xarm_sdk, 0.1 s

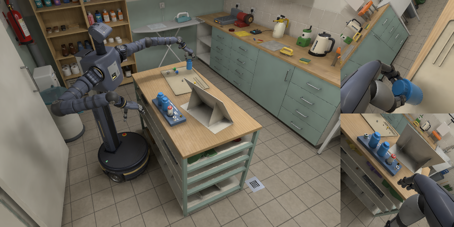R 432 -362 1093, 0 0 -100, 56 83 0, 96, tips 15 -12 123, 21 106 124, 4 106 125, -13 107 122, -28 104 102. L 552 701 990, 0 0 -100, -99 -17 0, 30, tips 14 -24 124, 25 -69 126, 6 -69 125, -10 -40 61, -21 -40 55. Base. Camera 994 -1260 1930, -26 73 -63, 96 29 -5
right.set_servo_cartesian([432.1, -362.0, 1093.4, 179.9, 0.2, 145.7])
right.set_gripper_position(850)
right.move_thumb(15.0, -12.0, 123.1)
right.move_index(21.1, 105.7, 124.2)
right.move_middle(4.0, 106.2, 125.3)
right.move_ring(-12.5, 106.7, 121.6)
right.move_little(-28.1, 104.4, 102.2)
left.set_servo_cartesian([551.9, 701.1, 989.9, 179.9, 0.1, -80.2])
left.set_gripper_position(266)
left.move_thumb(14.4, -23.7, 124.2)
left.move_index(24.7, -68.8, 125.8)
left.move_middle(5.8, -68.7, 124.5)
left.move_ring(-9.7, -39.9, 60.9)
left.move_little(-20.9, -39.9, 55.2)
base.move(0.0, 0.0, 0.0)

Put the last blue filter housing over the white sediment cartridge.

right.set_servo_cartesian([431.9, -362.7, 1093.3, 179.8, 0.2, 145.7])
right.move_thumb(14.9, -11.9, 123.1)
left.set_servo_cartesian([552.8, 685.9, 1040.8, 179.8, 0.1, -80.1])
left.set_gripper_position(133)
left.move_thumb(18.0, -52.0, 115.1)
left.move_index(22.0, -51.1, 120.8)
left.move_middle(5.7, -57.4, 120.7)
left.move_ring(-9.7, -40.0, 58.6)
left.move_little(-20.8, -40.0, 53.7)
base.move(-0.1, 0.1, 0.0)
